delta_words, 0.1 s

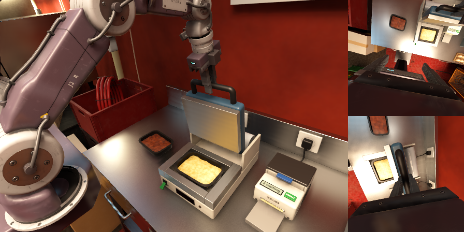R 95 289 637, 17 97 19, 65 -26 71, 19. L -220 104 598, 0 100 0, 70 0 -71, 110. Camera 698, -6 52 85, 99 11 0

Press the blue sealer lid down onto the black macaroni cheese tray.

R near 1 tipaway 0 close 19 L right 0 tipaway 0
